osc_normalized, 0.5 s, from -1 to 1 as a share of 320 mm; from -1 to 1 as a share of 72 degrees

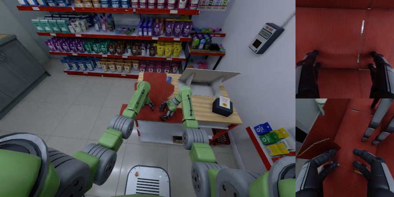R 536 -84 897, -17 48 -86, 94 33 0, 40, tips 19 -27 147, 18 28 146, -18 28 146, -18 -28 147. L 595 72 875, 0 0 -100, 1 100 0, 126, tips 18 74 147, 18 -74 147, -18 -74 147, -18 74 146. Base. Head 5 52. Camera 107 5 1624, 62 5 -78, 8 -100 0

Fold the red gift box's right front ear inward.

[0.042, -0.155, 0.030, 0.028, -0.004, -0.076, 0.33, 0.000, 0.000, 0.000, 0.000, 0.000, 0.000, 0.000, 0.000, 0.000, 0.000, 0.000, 0.000, 0.000, 0.000, 0.000, 0.000, 0.000, 0.000, -0.86, 0.000, 0.000, 0.000, 0.000, 0.000, 0.000, 0.000, 0.005, -0.001, 0.000, 0.000, 0.000, 0.000, 0.000, 0.000, 0.000, 0.000]
